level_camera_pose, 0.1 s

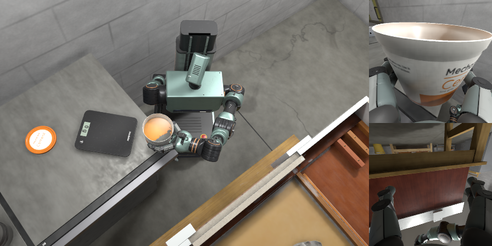R 132 1777 578, 79 0 -61, 61 0 79, 126, tips 0 -81 142, 12 79 144, -12 80 144. L -27 1149 444, -93 14 35, 35 -1 94, 102, tips 0 60 146, 12 -60 147, -12 -59 147. Camera 2235, 7 92 39, 100 -7 0
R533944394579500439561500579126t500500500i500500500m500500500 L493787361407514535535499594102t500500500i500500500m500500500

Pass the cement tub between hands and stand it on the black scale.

R533940394579500439561500579126m500501500 L493783361407514535535500594087t500471500i500525501m500524501
